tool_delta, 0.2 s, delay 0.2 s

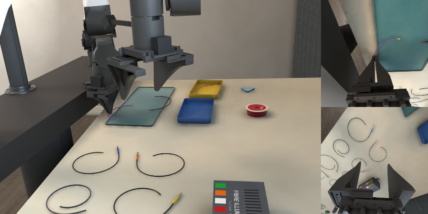R -55 215 652, -1 100 -1, 82 2 58, 75. L -172 364 937, -10 99 -11, 96 7 -27, 2. Camera 380, -2 36 93, 100 7 0

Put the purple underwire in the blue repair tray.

R500500500 L500535456500500497499
